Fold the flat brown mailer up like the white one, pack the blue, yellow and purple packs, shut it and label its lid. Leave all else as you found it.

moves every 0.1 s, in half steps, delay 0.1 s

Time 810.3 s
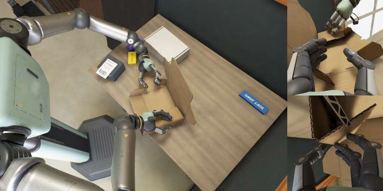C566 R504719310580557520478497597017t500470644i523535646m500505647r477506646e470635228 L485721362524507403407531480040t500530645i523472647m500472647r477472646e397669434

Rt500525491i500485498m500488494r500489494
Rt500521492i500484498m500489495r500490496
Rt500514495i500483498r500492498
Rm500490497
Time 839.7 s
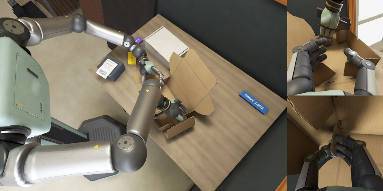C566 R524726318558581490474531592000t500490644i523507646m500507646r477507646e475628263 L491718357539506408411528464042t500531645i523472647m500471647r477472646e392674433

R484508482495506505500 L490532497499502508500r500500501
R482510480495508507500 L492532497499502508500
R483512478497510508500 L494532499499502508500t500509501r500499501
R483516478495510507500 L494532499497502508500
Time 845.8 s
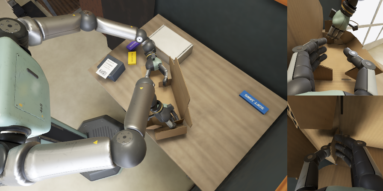C566 R512729311548585479484532594000t500490644i523507646m500506646r477506645e475626266 L495717361521507402402502479041t500530644i523472647m500471647r477472647e408667428

Rt500517491i500488494m500492497r500497499
Rt500505498i500497499m500498499r500499500
Rt500499500i500501500m500501500r500501500
hold
Ri500501500m500501500r500501500
Rt500500499i500501500m500501500r500501500
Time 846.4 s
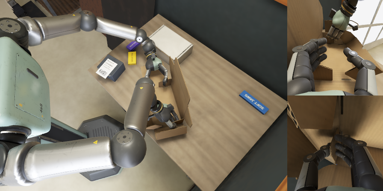C566 R512729311547585479484532593003t500487645i523508646m500508646r477507645e475627266 L495717361521507402402502479041t500530644i523472647m500471647r477472647e408667428

Rt500497499i500504500m500504500r500504500
Rt500493499i500509500m500510500r500510500
Rt500488500i500512501m500513501r500514501
Rt500490500i500511500 Lr500496500
Rt500494500
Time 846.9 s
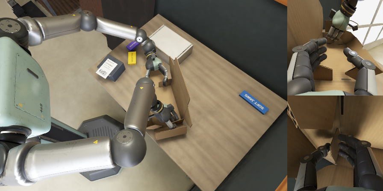C566 R512729311547585479484532593023t500479645i523519647m500519647r477519646e475627266 L495718361521507402402502479041t500530644i523472647m500471647r477472647e408667428

Rt500498500i500503500m500503500
R494498499500500502500 Lr500496500
R473498493503500506500e500480496
R449498486509504509500e502476480
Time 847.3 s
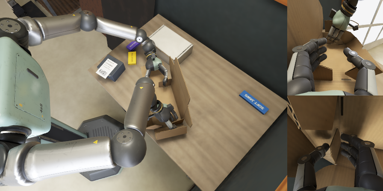C566 R509729311546587479483531594028t500476645i523522647m500521647r477521646e475625266 L495718361521507402402502479041t500530644i523472647m500471647r477472646e408667428

R440494481511506509500e504484468
R440494479511506509500e503490462
R448494482511504507500
R456494485509504507500
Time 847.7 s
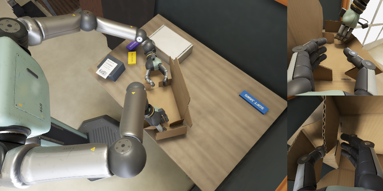C566 R497728307540591485485522596028t500476645i523522647m500522647r477521646e475622258 L495717361521507402402502479041t500530644i523472647m500471647r477471646e408667427

R475496491
R492498497502502502500
hold
hold
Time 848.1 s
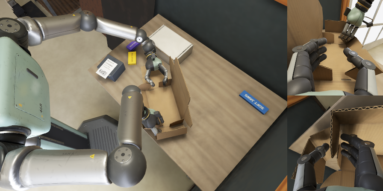C566 R493728306537592487486519597028t500476645i523522647m500522647r477521646e475622255 L495717361521507402402502479041t500530644i523472647m500471647r477471646e408667427

Rt500499500
Rt500503500i500496500m500496500r500497500
Rt500504500i500495500m500495500r500496500
Ri500495500m500495500r500496500 Lr500497501
Rt500504500i500495500m500495500r500496500
Rt500504500i500495500m500495500r500496500
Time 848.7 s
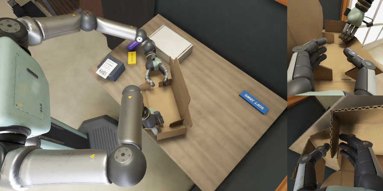C566 R493728306537592487486519597020t500480644i523517647m500517647r477518646e475622255 L495717361521507402402502479041t500530644i523472647m500471647r477471647e408667427

Rt500504500i500495500m500495500r500496500
Rt500504500i500495500m500495500r500496500
Rt500504500i500495500m500495500r500496500
Rt500504500i500495500m500495500r500496500 Lr500498500
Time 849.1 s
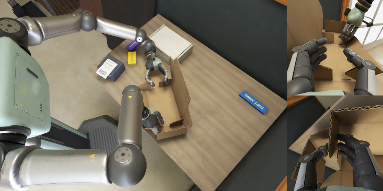C566 R493728306537592487486519597011t500484644i523512647m500512647r477514646e475622255 L495717361521507402402502479041t500530644i523472647m500471647r477471647e408667427

Rt500504500i500494500m500495500r500496500
Rt500504501i500499500m500495500r500496501
Rt500499500m500496500r500496500
Rr500495500
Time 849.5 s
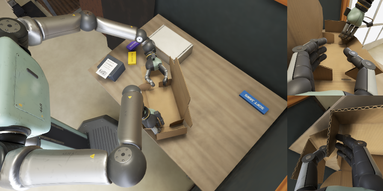C566 R493727306537592487486519597003t500486645i523510648m500507647r477509647e475622255 L495717361521507402402502479041t500530644i523472647m500471647r477471647e408667427

Rt500506498i500495498m500497499r500497499
Rt500516493i500490496m500493497r500494497
Rt500525488i500486494m500489494r500490495
R500502500500500502500t500524487i500485493m500487493r500490495 Lr500498500
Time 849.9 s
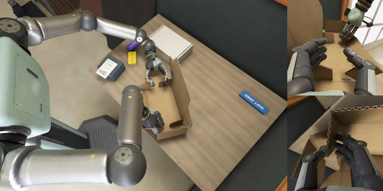C566 R493728306537592487486519597000t500488644i523509647m500506647r477504645e475622255 L495717361521507402402502479041t500530644i523472647m500471647r477471647e408667427

R498506500497500506500t500522488i500484493m500485492
R502508500497500510500t500520489m500483492
R508512499496500516500
R512516497495500522500
